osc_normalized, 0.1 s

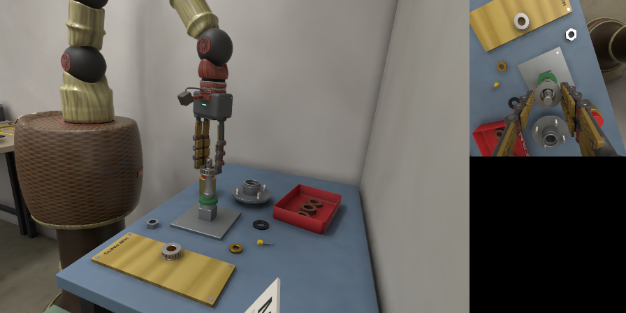R 480 -290 167, -1 0 -100, -73 68 1, 47. Base. Camera 522 -939 378, 3 96 -28, 100 -2 6

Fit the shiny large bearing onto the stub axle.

[0.001, 0.000, -0.099, 0.000, 0.000, 0.000, 0.43, 0.000, 0.000, 0.000]
